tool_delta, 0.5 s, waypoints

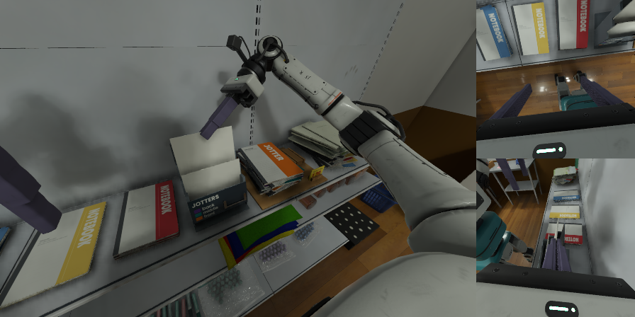R -82 187 366, -62 63 -46, -44 21 87, 2. L -270 153 68, 0 100 0, 88 0 47, 128. Base. Head -28 36. Camera 416, 0 59 81, 100 0 0

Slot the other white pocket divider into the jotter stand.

R460500533500500500498 L501501500 B500500500 E500500
